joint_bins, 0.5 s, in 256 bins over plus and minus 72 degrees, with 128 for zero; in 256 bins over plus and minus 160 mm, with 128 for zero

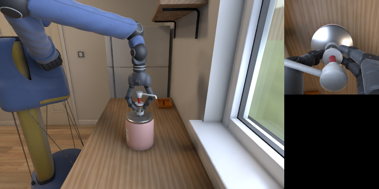R joints 23 119 -34 109 -74 22 -43, 419 -802 224, 0 0 -100, -77 63 0, 30, tips 0 -27 176, 15 26 177, -15 26 177. Torso joints 627. Base. Camera 55 -1435 548, 48 81 -34, 86 -52 -1

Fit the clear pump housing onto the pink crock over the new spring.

133 124 128 127 122 126 217 26 128 128 128 128 128 128 128 128 128 128 128 128 128
